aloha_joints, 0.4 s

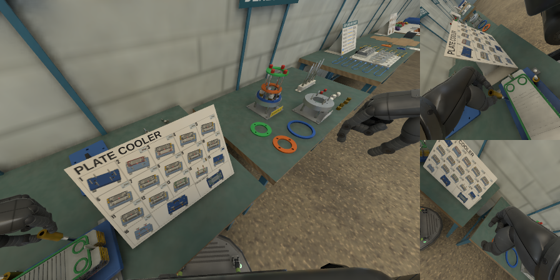R joints 84 99 -43 127 124 -83 -9, 264 -329 313, 0 0 -100, 70 71 0, 25, tips 15 19 124, 15 74 125, 6 43 74, -10 40 66, -22 39 60. L joints 101 132 -88 137 121 -76 -50, 160 374 156, -1 -1 -100, -57 82 0, 5, tips 16 -32 124, 16 -58 125, 6 -45 63, -10 -43 56, -22 -41 51. Torso joints 299. Base. Head -3 46. Camera 85 -4 539, 67 -3 -74, -5 -100 0
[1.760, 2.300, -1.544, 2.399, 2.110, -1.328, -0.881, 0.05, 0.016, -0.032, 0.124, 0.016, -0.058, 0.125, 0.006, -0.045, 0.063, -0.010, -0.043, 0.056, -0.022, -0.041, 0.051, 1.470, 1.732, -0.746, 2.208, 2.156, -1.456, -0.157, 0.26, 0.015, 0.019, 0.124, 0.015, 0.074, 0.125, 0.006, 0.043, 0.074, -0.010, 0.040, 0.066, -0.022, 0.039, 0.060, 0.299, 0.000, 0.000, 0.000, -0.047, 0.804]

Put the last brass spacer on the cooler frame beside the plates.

[1.752, 2.313, -1.659, 2.404, 2.039, -1.257, -0.931, 0.00, 0.018, -0.047, 0.120, 0.018, -0.044, 0.120, 0.006, -0.045, 0.062, -0.010, -0.043, 0.056, -0.021, -0.041, 0.051, 1.470, 1.732, -0.745, 2.208, 2.156, -1.456, -0.157, 0.25, 0.015, 0.019, 0.124, 0.015, 0.074, 0.125, 0.006, 0.043, 0.074, -0.010, 0.040, 0.066, -0.021, 0.039, 0.060, 0.299, 0.000, 0.000, 0.000, -0.048, 0.803]
